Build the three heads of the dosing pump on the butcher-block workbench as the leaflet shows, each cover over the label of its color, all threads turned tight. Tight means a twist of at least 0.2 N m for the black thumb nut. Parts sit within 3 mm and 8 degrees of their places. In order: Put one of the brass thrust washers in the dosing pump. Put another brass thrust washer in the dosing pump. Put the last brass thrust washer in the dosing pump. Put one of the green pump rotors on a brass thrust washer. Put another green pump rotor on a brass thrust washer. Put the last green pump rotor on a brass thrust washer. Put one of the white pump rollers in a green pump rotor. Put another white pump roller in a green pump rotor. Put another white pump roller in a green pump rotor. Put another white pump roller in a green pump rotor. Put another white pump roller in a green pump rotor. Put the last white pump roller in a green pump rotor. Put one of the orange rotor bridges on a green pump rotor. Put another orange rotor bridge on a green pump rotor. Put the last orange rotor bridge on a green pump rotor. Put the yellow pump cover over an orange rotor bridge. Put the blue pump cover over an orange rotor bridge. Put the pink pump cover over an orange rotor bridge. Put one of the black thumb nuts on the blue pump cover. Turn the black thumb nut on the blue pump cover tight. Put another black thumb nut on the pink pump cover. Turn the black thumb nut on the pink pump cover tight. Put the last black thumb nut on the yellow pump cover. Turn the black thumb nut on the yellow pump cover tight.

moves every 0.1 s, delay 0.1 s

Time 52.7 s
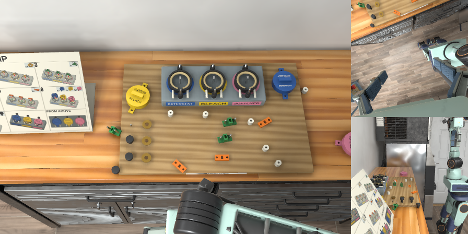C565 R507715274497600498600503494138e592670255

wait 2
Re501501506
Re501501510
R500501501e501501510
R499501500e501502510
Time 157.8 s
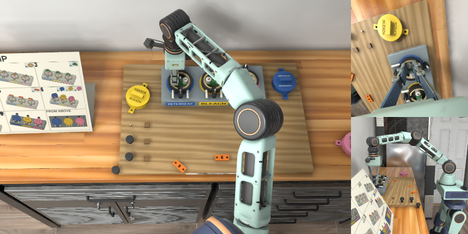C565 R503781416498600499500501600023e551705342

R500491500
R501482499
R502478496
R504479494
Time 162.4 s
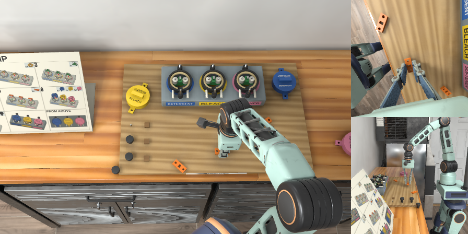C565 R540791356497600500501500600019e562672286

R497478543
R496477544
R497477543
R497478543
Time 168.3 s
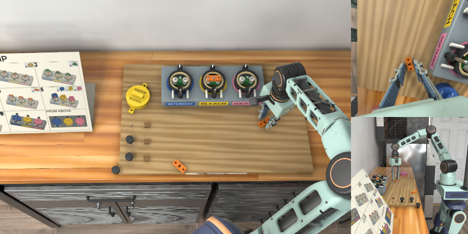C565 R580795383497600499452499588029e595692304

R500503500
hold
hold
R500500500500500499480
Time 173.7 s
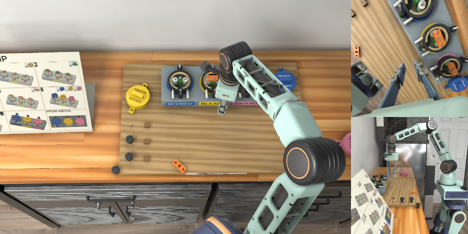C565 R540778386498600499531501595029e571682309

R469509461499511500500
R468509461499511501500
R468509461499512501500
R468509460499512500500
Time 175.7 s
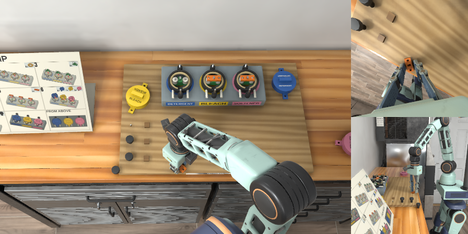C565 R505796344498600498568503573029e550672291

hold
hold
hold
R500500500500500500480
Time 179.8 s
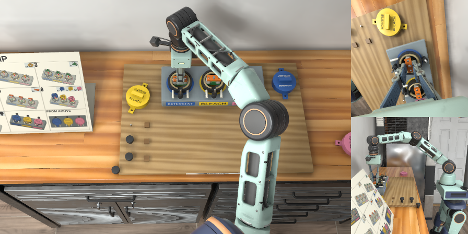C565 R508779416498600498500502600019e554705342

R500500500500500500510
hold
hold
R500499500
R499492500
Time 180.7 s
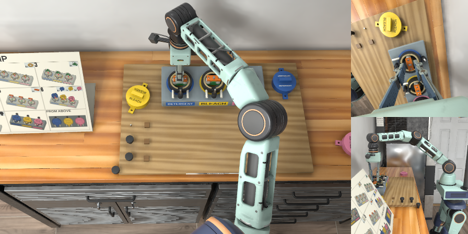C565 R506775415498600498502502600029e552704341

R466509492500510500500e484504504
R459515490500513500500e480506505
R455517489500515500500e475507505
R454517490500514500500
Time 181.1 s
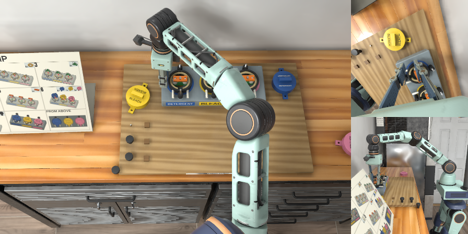C565 R492778412498600497518503598029e545706343

R457517490500514500500
R466513492500511500500
R476508495501507501500
R489504497501504501500
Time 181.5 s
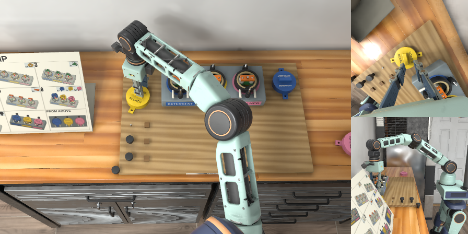C565 R474785408499600497538503593029e533710344

hold
R500500500
hold
R500500500500500500497
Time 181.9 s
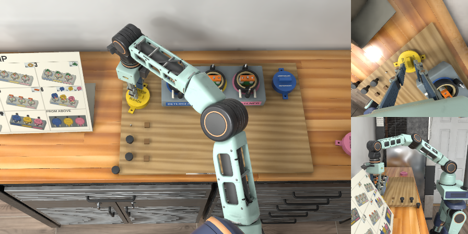C565 R471786407498600498541503591029e531710344

R501504500
R501508500
R500511501
R500511501
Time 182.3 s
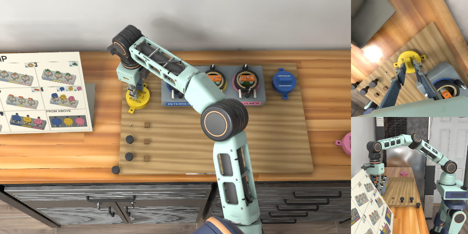C565 R471788407498600498541503591027e531710344

R500509500
R500505500
R500502500
hold
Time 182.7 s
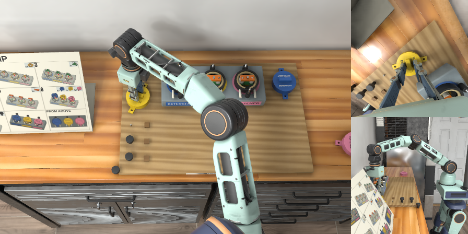C565 R471792407498600498541503591026e532711345

hold
R500500499500500500480
hold
R500500500
R500498501
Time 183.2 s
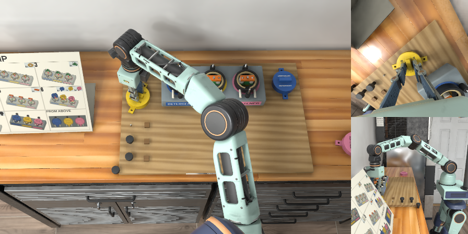C565 R471792407498600498541503591020e532711345

R503491501500499500500
R507482501500498500500
R517472502500497500500
R527464503500496500500e518488494
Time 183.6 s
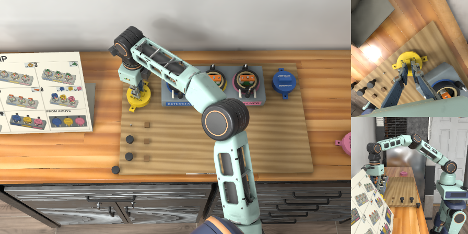C565 R472788407498600498540503592013e532710344

R536462505500494500500e523487493
R541465506499493500500
R543470506499492500500
R547476506500491500500
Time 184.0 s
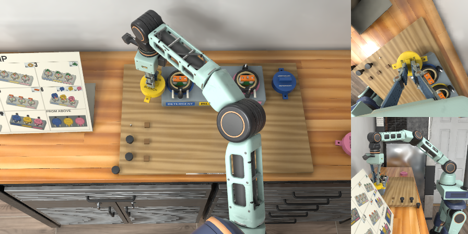C565 R487772409497600498532503595013e542704341

R551484506500491500500
R551491507500491499500
R552497507500490499500
R553499507500490499500e529500495
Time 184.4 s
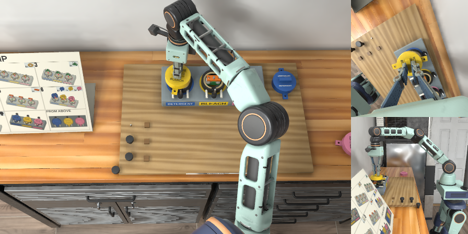C565 R508764412497600498518502598013e553699337

R552500507500491500500
R548501507499492500500
R534504504500494499500
R519507502500496499500
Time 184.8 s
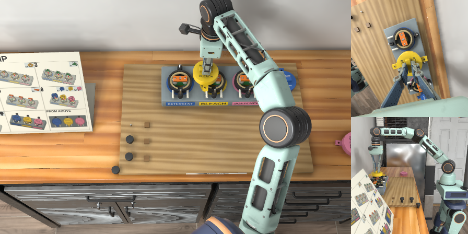C565 R531764416496600498504502600013e565700335

R508505501
hold
R500500500
hold
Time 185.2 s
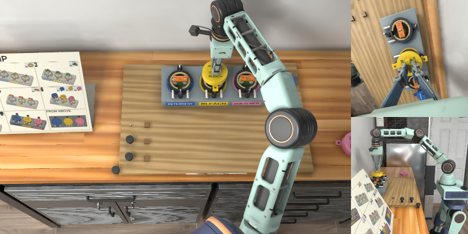C565 R536766416497600498500502600013e568700335

R500500500
R501501500
R501502500
R500503500
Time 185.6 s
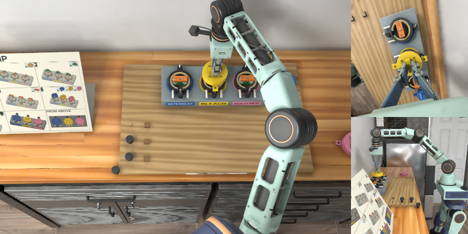C565 R537767416497600498500502600013e568700335

R500505500
R500508500
R500511499
R500513500
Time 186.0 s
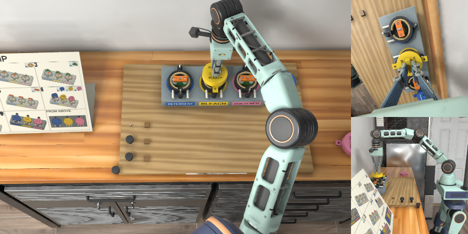C565 R537769416497600498500502600013e568700335

R500512500
R500510500
R500506500
hold
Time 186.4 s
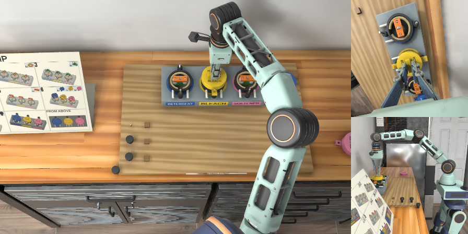C565 R536774416497600498500502600013e569701335

hold
R500500500
hold
R500500500500500500514
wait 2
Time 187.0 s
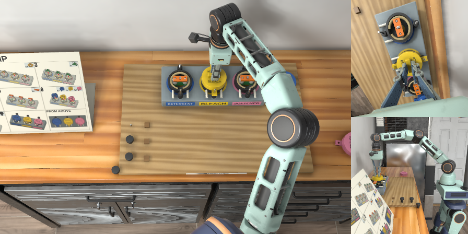C565 R536775416497600498501502600013e569701335

hold
R500499500
R500492500
R501484500
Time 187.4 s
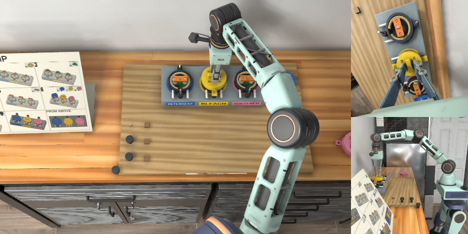C565 R537775416497600498501502600027e569701335

R506484500
R513489501
R521495502
R527501502e514503497
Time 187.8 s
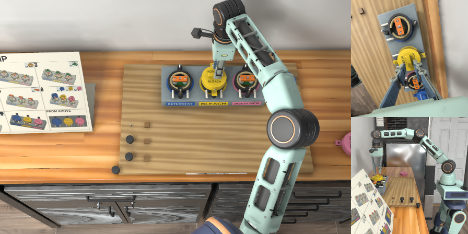C565 R539769416497600498500502600027e569700334

R536507502
R545510503
R548511504
R548512504
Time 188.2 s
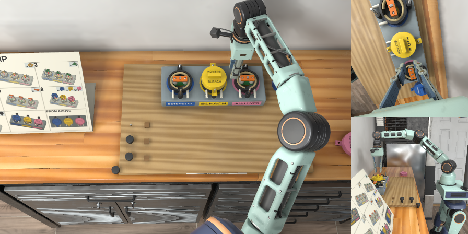C565 R555771417497600499500501600027e576702333

R547512504
R547513504e520513500
R547515504
R547517504
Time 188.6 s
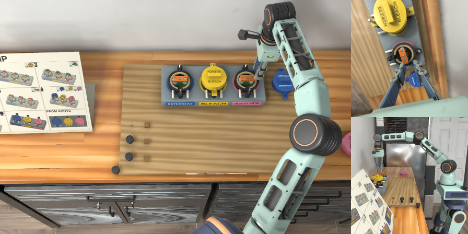C565 R576776419497600499500501600027e585706332

R545517504
R541515504
R532512503
R522509502
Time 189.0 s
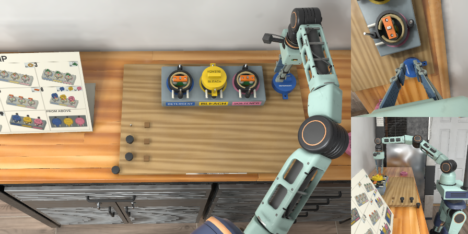C565 R596784421497600499501501600027e591713334

R511504501
hold
R500500500
hold
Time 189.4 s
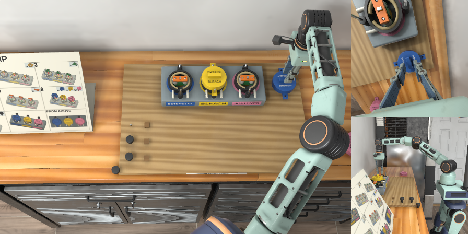C565 R602786421497600499501501600027e592716335

hold
R500504499
R499508499
R499510500
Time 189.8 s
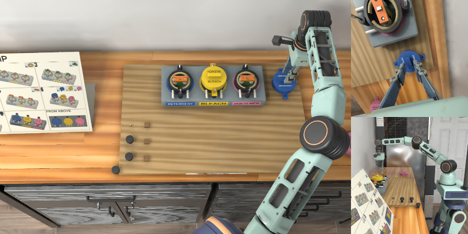C565 R602787421497600499501501600027e593716334

R499511500
R500509500
R500506500
hold
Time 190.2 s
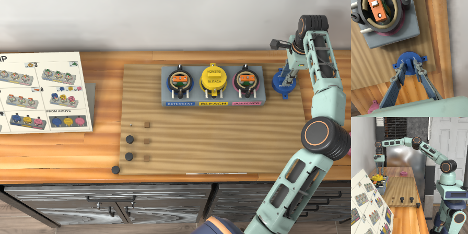C565 R602791421497600499501501600027e594716334

hold
hold
R500500500500500500480
hold
hold
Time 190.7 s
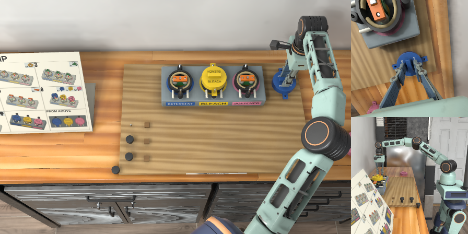C565 R602792421497600499501501600027e594717334

R500498500
R498491500
R495482500
R487473500
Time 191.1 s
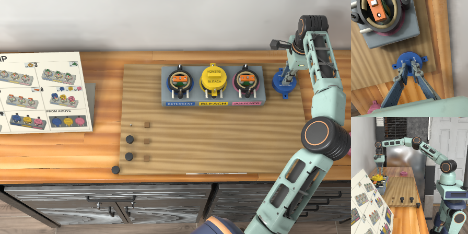C565 R601791421497600499501501600013e593716334

R478467499e490489498
R470466498
R466467498
R460471498
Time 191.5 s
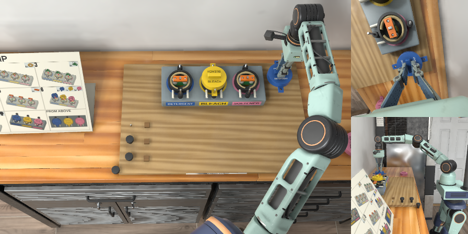C565 R593777421497600500501500600013e589711334

R456477498
R453483498
R452487497
R451491497
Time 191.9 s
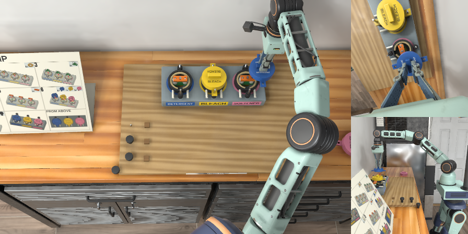C565 R573766420498600499500501600013e580705333

R450494497e484495503
R449497497
R450498497
R450498497
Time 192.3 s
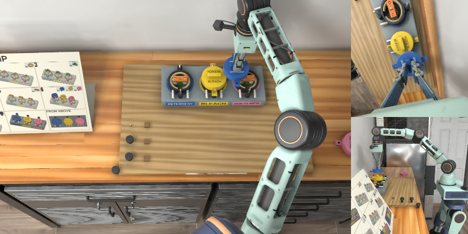C565 R551764418498600499500501600013e572701334

R449499497
R450500498
R450501498
R451503498e478506510
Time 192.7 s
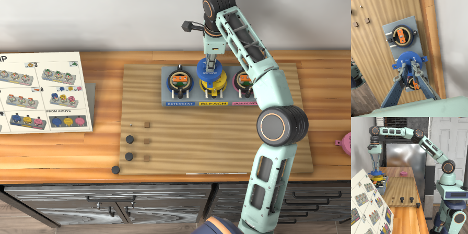C565 R529763417498600498500502600013e562701337

R455505498
R468507498
R481508499
R492506499
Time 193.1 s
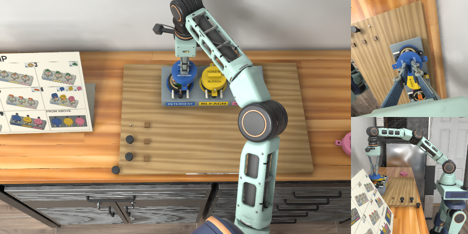C565 R510765416498600498500502600013e552703341

R498502500
hold
hold
R501501500500500501500
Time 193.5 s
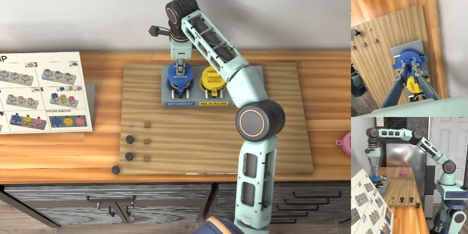C565 R508767416498600498500502600013e552704341

hold
R501503500500500501500
R500505499
R500508499
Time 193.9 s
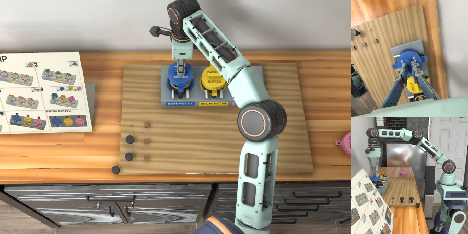C565 R508768416496600498500502600013e553704341

R500510500
R500513500
R500513500
R500509500
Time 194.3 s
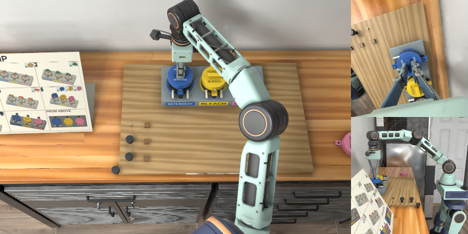C565 R508772416496600498500502600013e554704341

R500506500
hold
hold
hold
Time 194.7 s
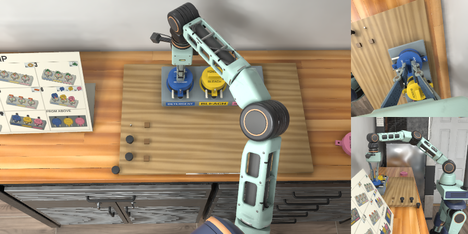C565 R508775416497600498501502600013e554705341

R499500500500500500513
hold
R500500500
R501499500
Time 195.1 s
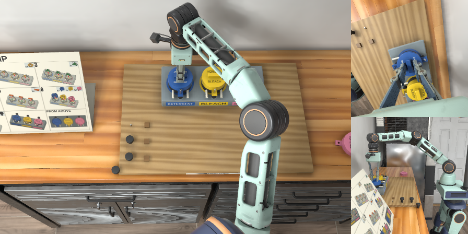C565 R508775416497600498501502600026e554705341

R501491500
R502482499
R507482497500502500500
R514487494500505500500
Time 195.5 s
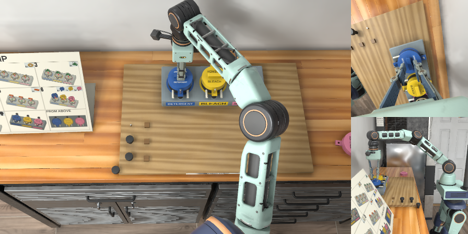C565 R508770415496600498501502600026e554704341

R523494492500508500500
R531498489500510500500e523488484
R541502485500513500500e528486479
R548504483499516500500e528484475
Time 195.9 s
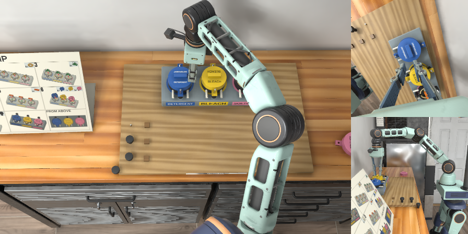C565 R520768411496600499514502599026e560699335

R551505482499517500500e525483473
R550506482500516499500e521484472
R550506482499516499500
R550505482499517500500
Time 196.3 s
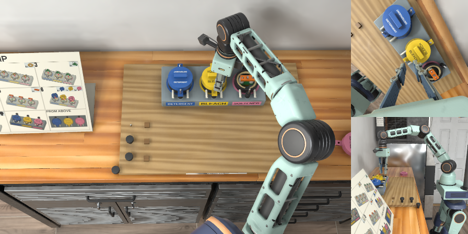C565 R542770404497600499539502592026e572691323

R551505482499517500500
R551505481499517499500
R550506482500517499500
R550508482500516500500e513495480
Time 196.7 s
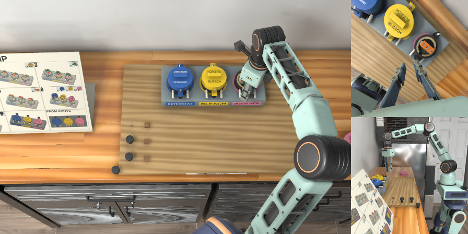C565 R564772396497600499562502579026e578686312

R550509482499516500500e513498483
R550510482499516500500e511499485
R548510483500516499500e510499486
R549510482500517499500
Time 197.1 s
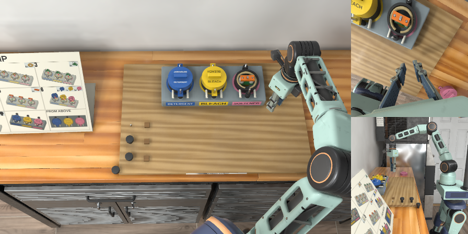C565 R587776388496600500579503561026e583684304

R550510482500517499500
R550509483500516500500
R549509483500516500500
R550510482500517499500
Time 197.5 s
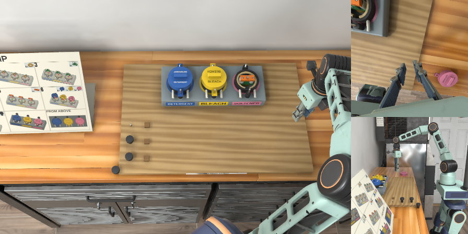C565 R609781381496600501592503539026e588685299

R549510482500517499500
R549509482500516499500e518510495
R550510482500516500500
R551510483500517500500
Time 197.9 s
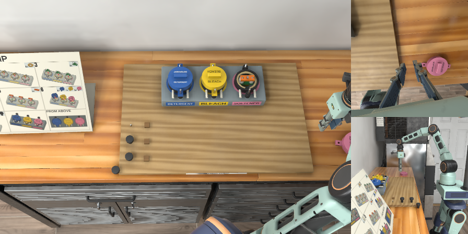C565 R631785373497600501599503515026e594688296

R549509483500517499500
R545509484500515499500
R536507487500512499500
R526506491500508499500
